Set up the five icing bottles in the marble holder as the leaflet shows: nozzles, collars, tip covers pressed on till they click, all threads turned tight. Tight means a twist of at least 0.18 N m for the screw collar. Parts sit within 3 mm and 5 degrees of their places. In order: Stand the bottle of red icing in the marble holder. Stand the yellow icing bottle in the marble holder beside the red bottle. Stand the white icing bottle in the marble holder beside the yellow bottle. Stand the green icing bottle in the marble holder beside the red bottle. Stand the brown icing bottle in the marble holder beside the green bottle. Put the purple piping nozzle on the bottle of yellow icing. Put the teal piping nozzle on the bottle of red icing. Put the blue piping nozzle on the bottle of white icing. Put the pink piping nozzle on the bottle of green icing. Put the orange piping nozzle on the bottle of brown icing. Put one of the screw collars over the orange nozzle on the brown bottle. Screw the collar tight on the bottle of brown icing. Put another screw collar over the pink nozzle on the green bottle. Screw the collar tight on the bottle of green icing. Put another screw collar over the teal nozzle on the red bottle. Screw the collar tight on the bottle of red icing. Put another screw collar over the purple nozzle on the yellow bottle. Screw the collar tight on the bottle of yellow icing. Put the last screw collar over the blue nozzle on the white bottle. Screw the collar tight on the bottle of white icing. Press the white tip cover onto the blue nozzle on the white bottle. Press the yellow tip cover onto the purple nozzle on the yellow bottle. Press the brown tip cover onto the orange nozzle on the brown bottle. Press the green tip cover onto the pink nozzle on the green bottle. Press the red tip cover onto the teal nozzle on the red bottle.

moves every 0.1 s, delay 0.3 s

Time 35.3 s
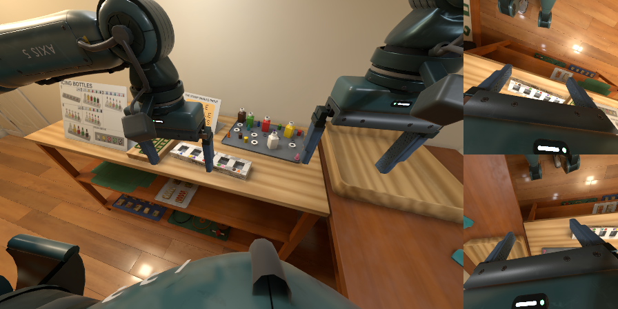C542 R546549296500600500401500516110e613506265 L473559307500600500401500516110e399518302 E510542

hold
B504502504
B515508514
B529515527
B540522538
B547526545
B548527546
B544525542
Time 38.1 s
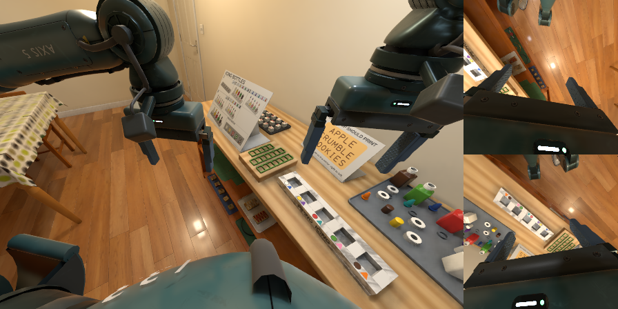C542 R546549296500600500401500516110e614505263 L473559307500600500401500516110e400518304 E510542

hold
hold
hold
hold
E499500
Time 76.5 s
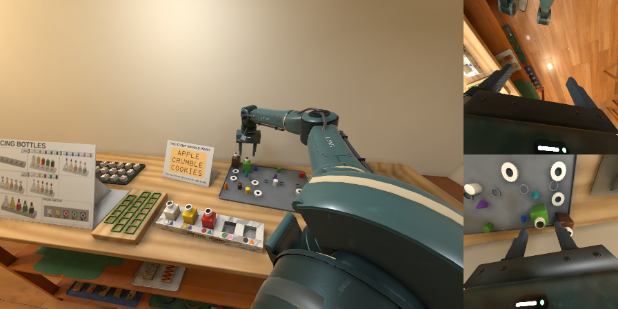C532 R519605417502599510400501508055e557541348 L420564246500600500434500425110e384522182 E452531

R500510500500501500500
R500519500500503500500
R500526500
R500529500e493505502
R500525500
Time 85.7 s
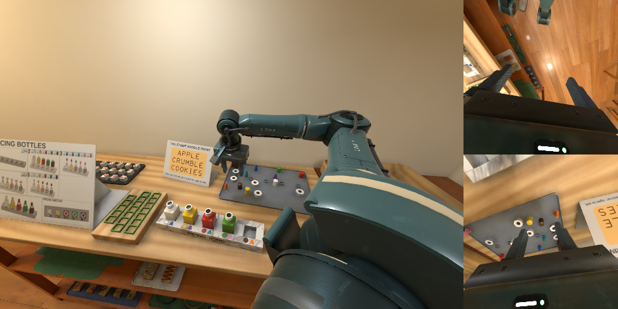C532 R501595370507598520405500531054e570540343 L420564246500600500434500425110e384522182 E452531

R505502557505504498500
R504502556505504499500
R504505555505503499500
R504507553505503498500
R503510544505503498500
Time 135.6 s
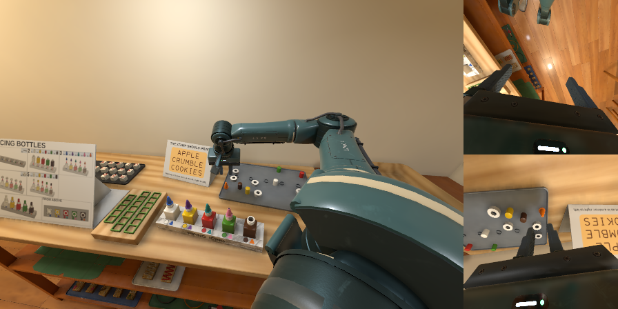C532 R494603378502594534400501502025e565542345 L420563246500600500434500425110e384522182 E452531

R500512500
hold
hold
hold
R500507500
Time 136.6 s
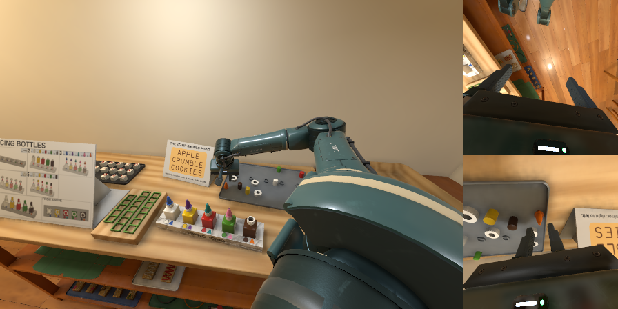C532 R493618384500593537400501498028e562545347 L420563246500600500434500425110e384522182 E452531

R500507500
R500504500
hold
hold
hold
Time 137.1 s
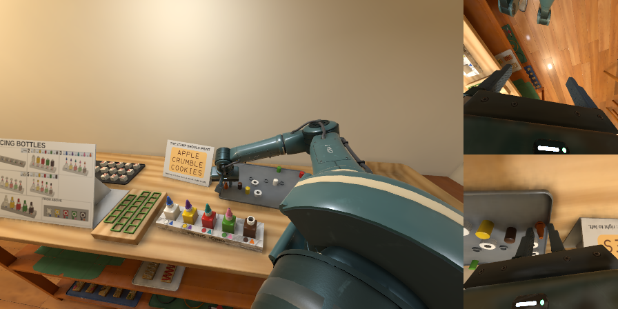C532 R493626384500593537400501498028e560547347 L420563246500600500434500425110e384522182 E452531

R500500500500500501472
hold
hold
hold
hold
hold
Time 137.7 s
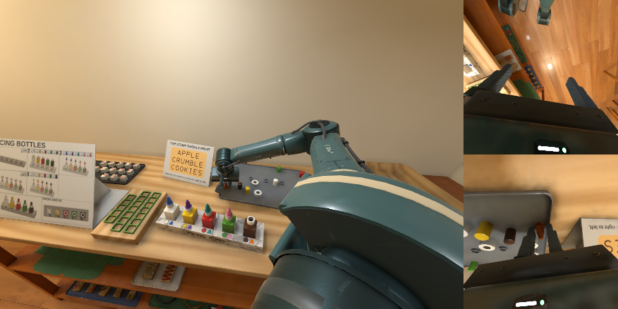C532 R493627384499593537400500498019e560548347 L420563246500600500434500425110e384522182 E452531

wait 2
R500487499500501500500
R501474498500503500500
R504462493500510500500
R507457487500518499500e503488498
R509460481500525499500
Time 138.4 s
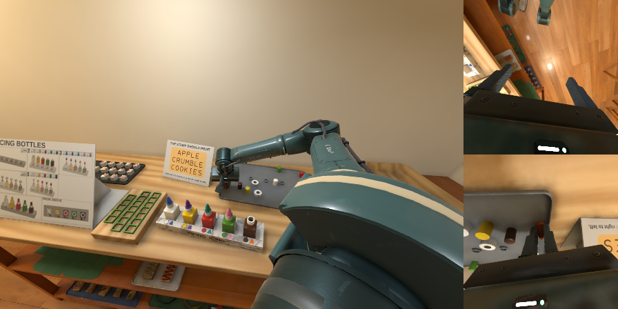C532 R493625384500593537400500498013e561547347 L420563246500600500434500425110e384522182 E452531

R511467478500530500500
R512475475500534500500
R512480474500535500500
R511485473499535500500
R511489474499535500500
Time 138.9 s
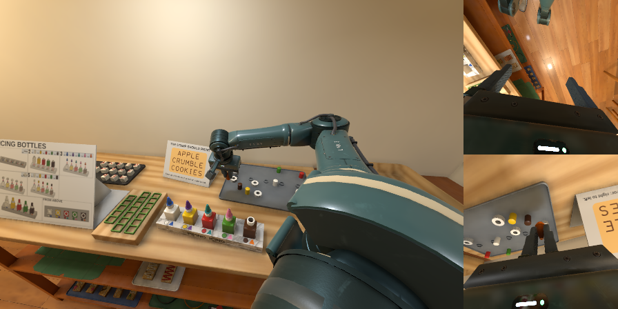C532 R496607378511593536404500527013e563543346 L420564246500600500434500425110e384522182 E452531

R511492473500534499500e496494501
R511494473500533499500e496497501
R509489477500529500500e499499500
R508486480499526500500e503496499
R508488480500526500500
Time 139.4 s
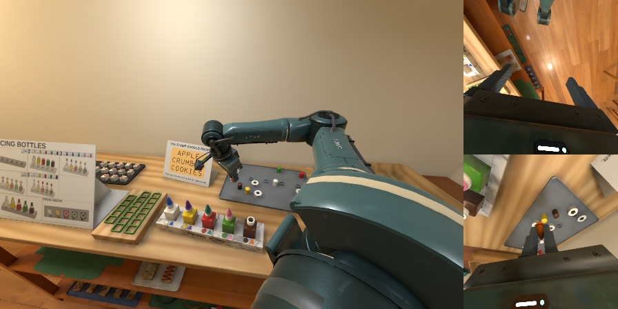C532 R503597362531593521444500583013e560540347 L420563246500600500434500425110e384522182 E452531

R508493478500528500500
R508497475500531500500
R509500474500534500500
R509502473499534500500
R508503473499534500500
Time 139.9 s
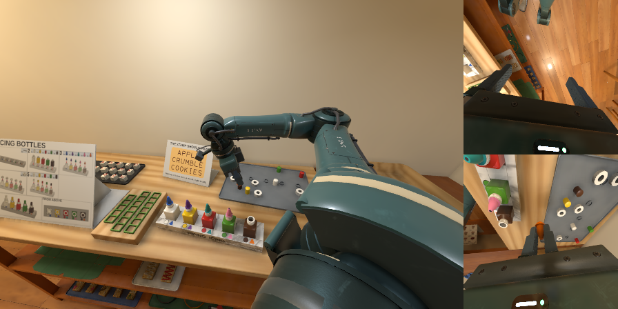C532 R508592350537593503493499600013e562540347 L420563246500600500434500425110e384522182 E452531

R507504473500534500500
R507505474500535500500
R507508474500535500500
R507510475500532500500
R505513482499523500500
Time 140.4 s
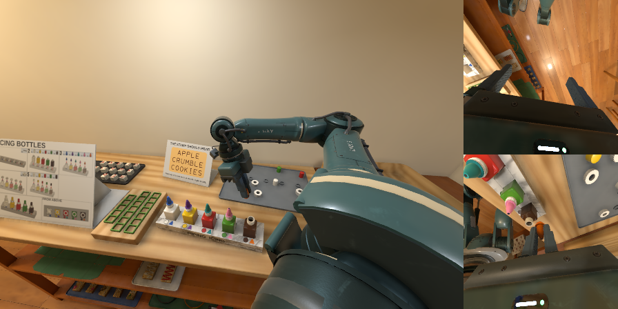C532 R512593336532593481553499585013e569542343 L420563246500600500434500425110e384522182 E452531

R502514490499514500500
R500510496
hold
hold
hold
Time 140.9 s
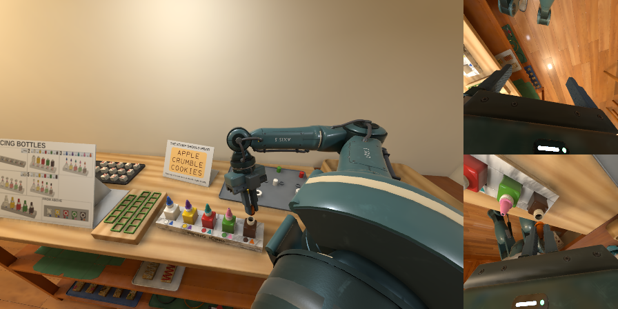C532 R515598325519593468586500550013e579545338 L420563246500600500434500425110e384522182 E452531

R500501501
R501502501
R501504501
R500505500
R500506500
R500506500
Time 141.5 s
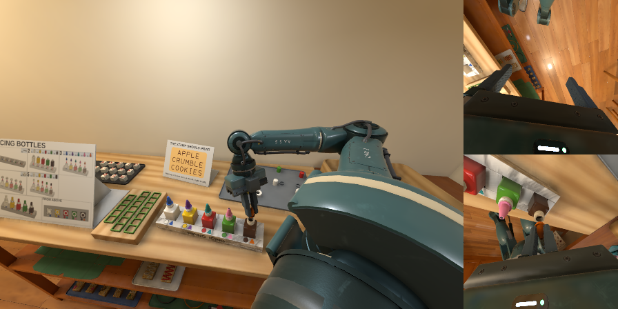C532 R515600325519593468587500549013e579545338 L420563246500600500434500425110e384522182 E452531

R500506500
R500506500
R500506500
R500505500
R500505500
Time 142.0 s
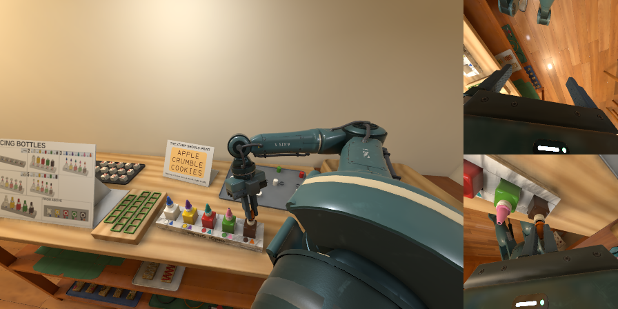C532 R515603325519593468587500549013e579545338 L420563246500600500434500425110e384522182 E452531

hold
R500500500
hold
hold
hold
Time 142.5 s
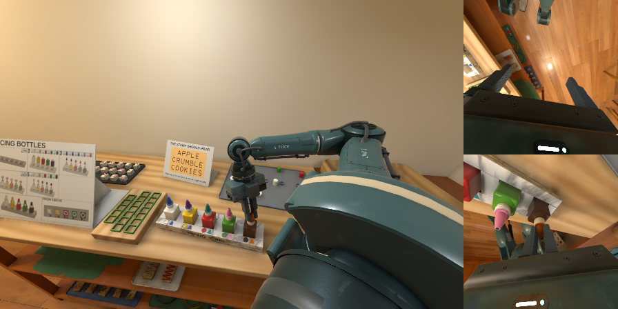C532 R515605325519593468587500549013e578545338 L420563246500600500434500425110e384522182 E452531

hold
hold
R500500500500500500512
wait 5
R500489500
R500479501500501500517
R499477505501505500500
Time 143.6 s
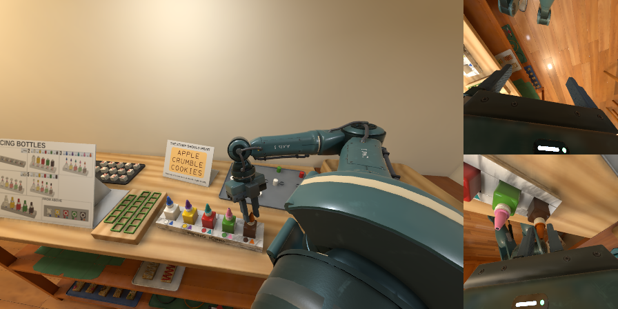C532 R515605325519593468587500549025e579545338 L420563246500600500434500425110e384522182 E452531

R498480512502510500500
R496483523503517501500
R495487532504524502500
R494491537504529502500
R493493540505531501500
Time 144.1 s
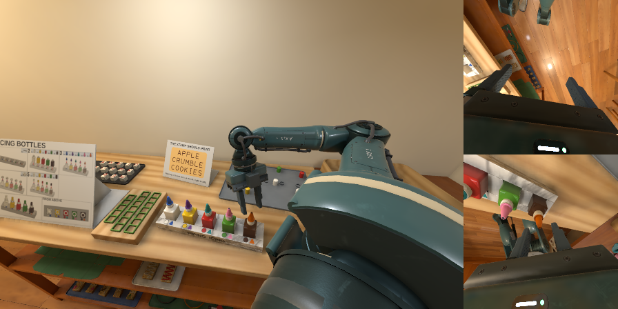C532 R514596328516593468590499543042e580545337 L420563246500600500434500425110e384522182 E452531

R493496542506531500500
R494499543506532499500
R495505543505532499500
R495511543505531499483
R495519543505531498500
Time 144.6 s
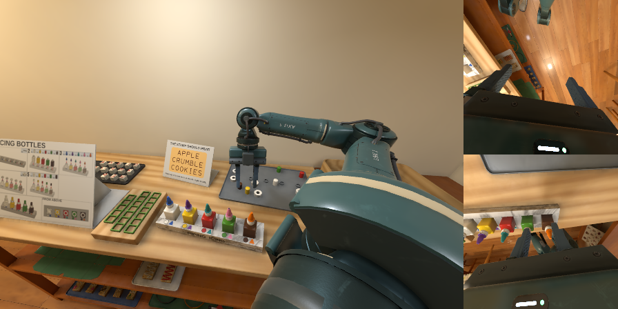C532 R511591347498596472600499492042e581545336 L420563246500600500434500425110e384522182 E452531

R495524543505532497500
R495524542505532496500
R496520542505532496500
R496513542504532496500e481497511 Le500500500
R497507542503531495500
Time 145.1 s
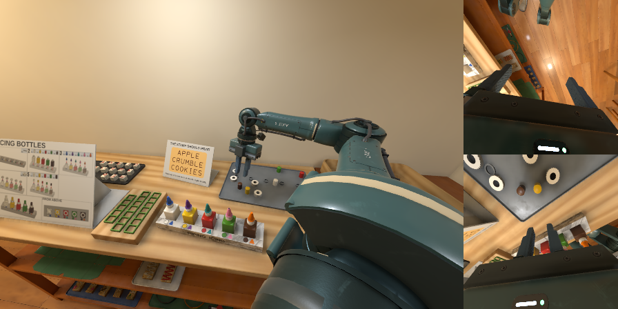C532 R509597368489598484582499442025e577545339 L420563246500600500434500425110e384522182 E452531

R497504543503531495500
R497508542502532495500
R497511540502531495500
R497514538501530495517
R497518531500525495500
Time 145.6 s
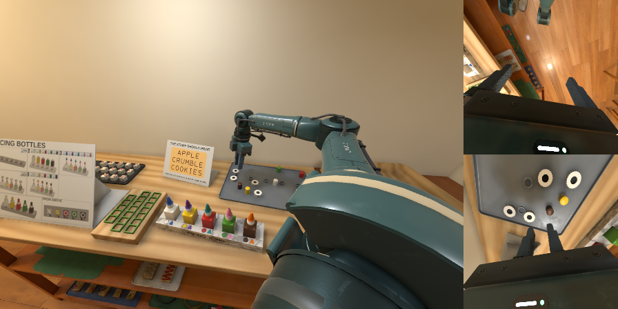C532 R507605393493600497530499405025e566544345 L420563246500600500434500425110e384522182 E452531

R498521523500518496500
R499521513500510498500
R500518506
R499511501501501500500
R499504500
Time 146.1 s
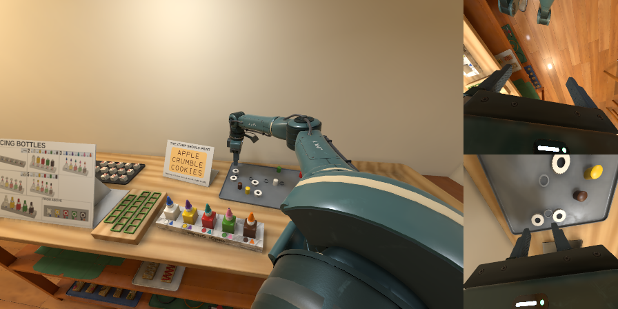C532 R506612411501600500482500402042e547546351 L420563246500600500434500425110e384522182 E452531

hold
hold
R500507500
R500514500
R500520500
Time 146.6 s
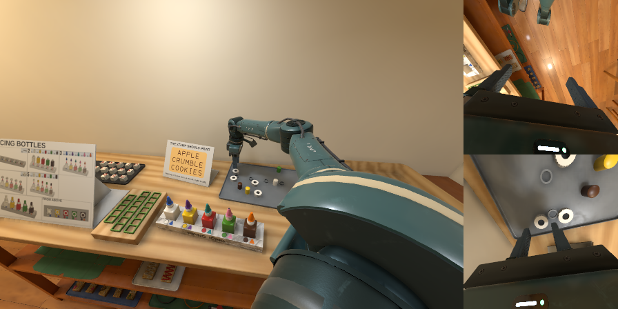C532 R505617413501600501478501403042e545548351 L420563246500600500434500425110e384522182 E452531

R499521500
R500518500
R500512500
R500507500
hold
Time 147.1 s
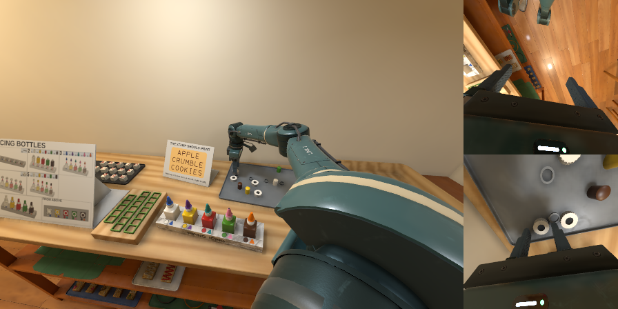C532 R505625413501600501478501402042e543552351 L420563246500600500434500425110e384522182 E452531

R500501500
R500500500499499500500
hold
R499500500500500500500
R500500500
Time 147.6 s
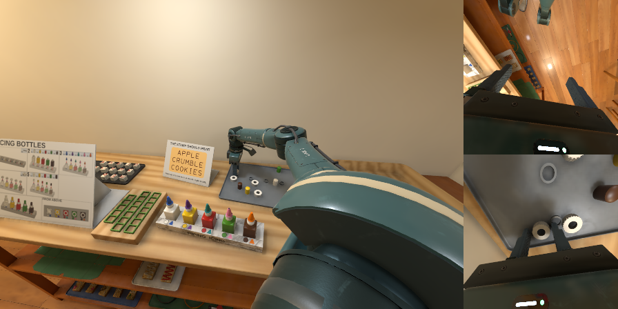C532 R505628413501600501478501402042e542553351 L420563246500600500434500425110e384522182 E452531

hold
R500500500500500500460
R500500500500500500460
R500500500500500500461
hold
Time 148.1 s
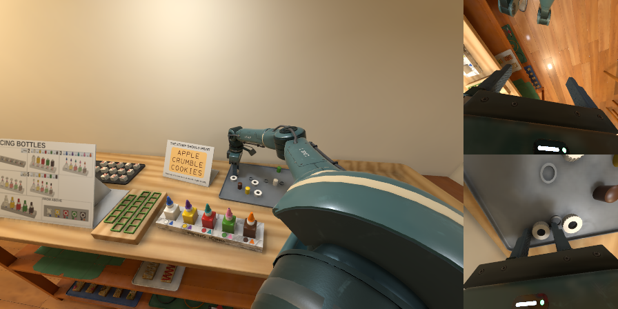C532 R505629413501600500479501402042e542553351 L420563246500600500434500425110e384522182 E452531

hold
hold
R500489500
R500476500
R500462500
R500455500
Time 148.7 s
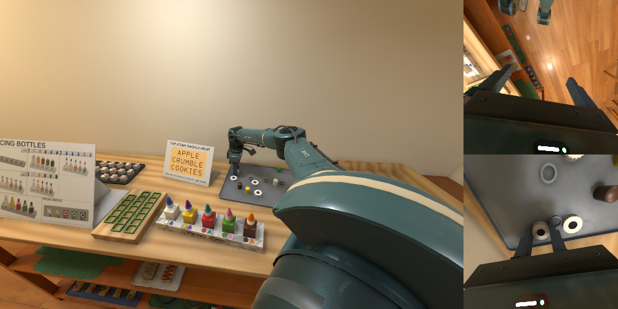C532 R505629413501600500479501402032e542553351 L420563246500600500434500425110e384522182 E452531

R500455500
R501461500e503483499
R501469500e502485499
R500479500
R500490500
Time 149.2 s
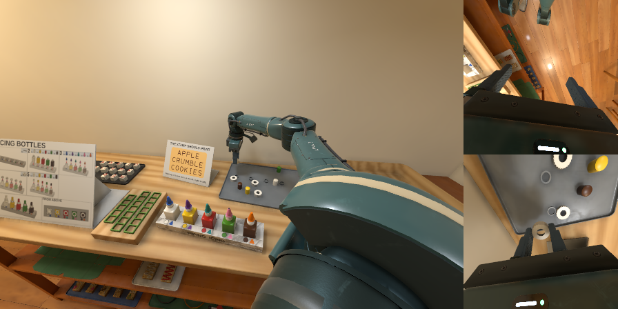C532 R505610413501600501478501402032e546546351 L420563246500600500434500425110e384522182 E452531

hold
R500500500
hold
B500500499
B500500489
R500500500 B500500472
B500500454
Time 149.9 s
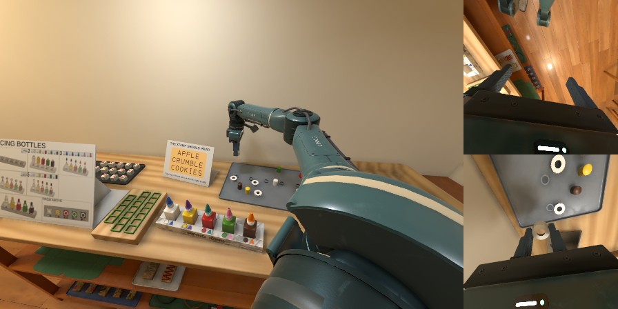C532 R505600413501600500478500402032e546542351 L420563246500600500434500425110e384522182 E452531

B500500444
B500500444
B500500453
B500500469
hold
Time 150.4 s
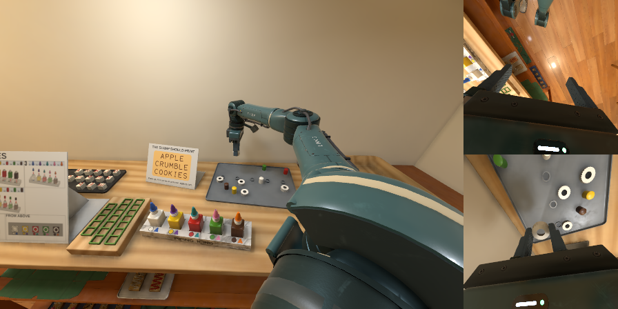C532 R505600413501600500478501402032e546542351 L420563246500600500434500425110e384522182 E452531

hold
hold
hold
hold
R498499489500489500500
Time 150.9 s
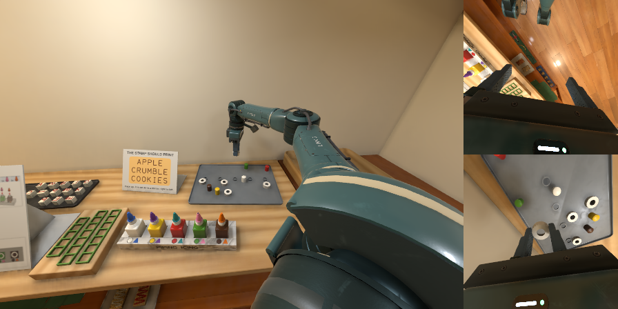C532 R505600413501600500478500402032e546542351 L420563246500600500434500425110e384522182 E452532

R496498478500477500500
R496497471500470500500
R496497469500468500500
R496497468500467500500
R496496468500467500500
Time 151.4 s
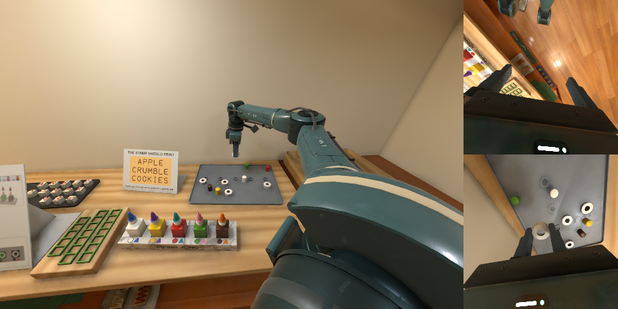C532 R505600410501600500489501401032e551541350 L420563246500600500434500425110e384522182 E452532

R495495468499466500500
R495495468499467500500
R495496467500467500500
R495495468500467500500
R496495468499467500500
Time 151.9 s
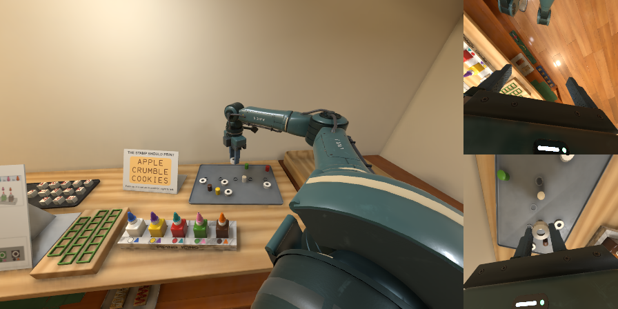C532 R502598393501600502548501412032e562542347 L420563246500600500434500425110e384522182 E452531

R495495468499466500500
R495495468499467500500
R495495468500467500500
R496495468500467500500
R495495468499467500500e503495497
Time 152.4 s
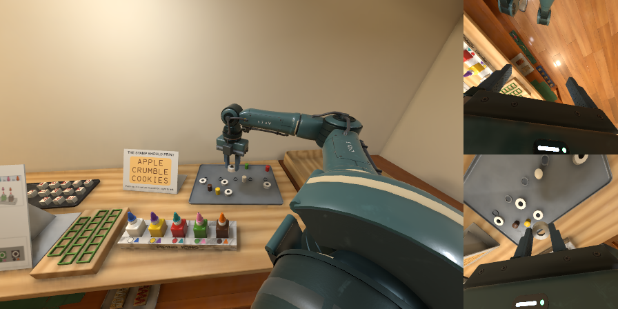C532 R499595374500600501593501462032e568542344 L420563246500600500434500425110e384522182 E452531

R495495468499467500500e502496499
R495495468500467500500e501498499
R496496468500466499500
R495495468500467500500
R495496468499467500500
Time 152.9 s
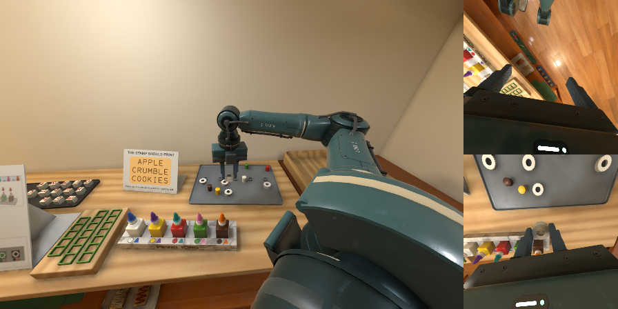C532 R497592357499600500597501523032e570542343 L420563246500600500434500425110e384522182 E452531

R495497468499467500500
R495498468500467499500
R495500468500467500500
R496504471500470500500
R496508475499474500500
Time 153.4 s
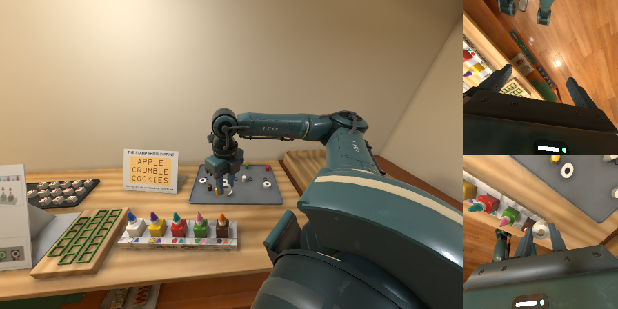C532 R494590339500600500565500576032e569541343 L420563246500600500434500425110e384522182 E452531

R498513485499485500500
R499516494500495500500
R500511499
R500504500
hold
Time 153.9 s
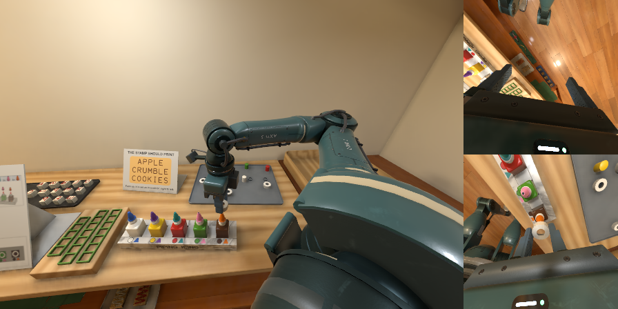C532 R493593326500600500521500598032e565541345 L420563246500600500434500425110e384522182 E452531

R500500501
hold
R500502500
R500503500
R500504500
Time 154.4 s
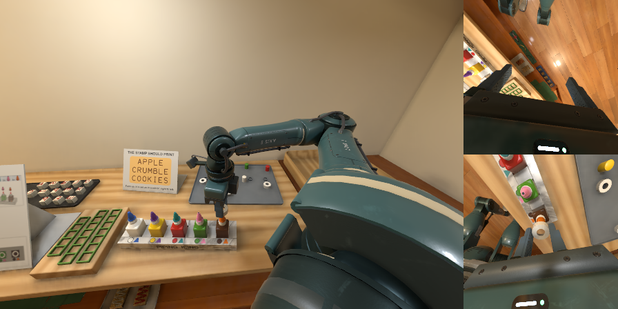C532 R492596325500600500521500598032e564541346 L420563246500600500434500425110e384522182 E452531

R500505500
R500506500
R500506500
R500506500
R500506500
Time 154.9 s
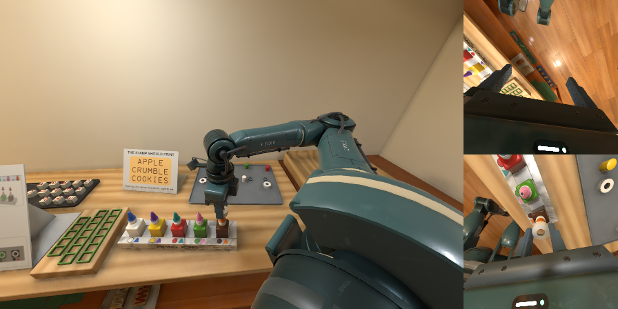C532 R492598325500600500521500598032e564542346 L420563246500600500434500425110e384522182 E452531

R500506500
R500506500
R500506500e500498500
R500506500
R499505500
